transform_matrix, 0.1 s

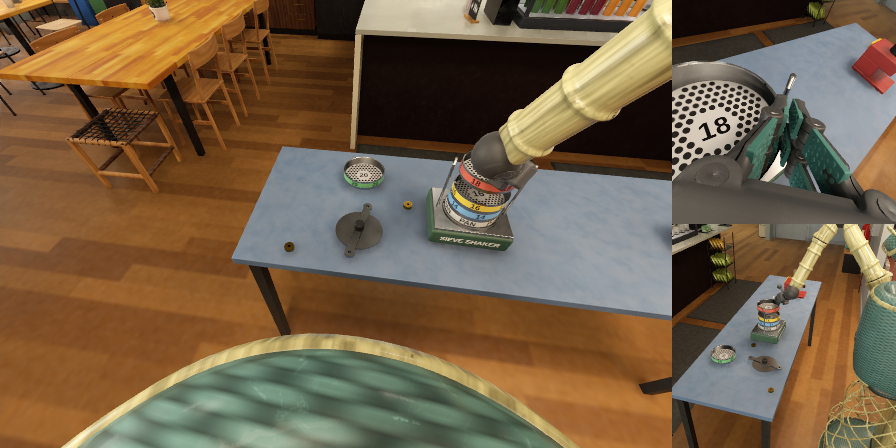R 735 -320 247, 56 -57 -59, -71 -70 0, 4. Base. Camera 125 15 701, 62 13 -77, 21 -98 0
matrix: 0.419 -0.712 0.564 0.735 -0.421 -0.702 -0.574 -0.320 0.804 0.004 -0.594 0.247; gripper: 0.004
base: 0.000 0.000 0.000

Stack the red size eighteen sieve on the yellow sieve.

matrix: 0.433 -0.686 0.584 0.733 -0.406 -0.727 -0.553 -0.322 0.805 0.002 -0.594 0.232; gripper: 0.000
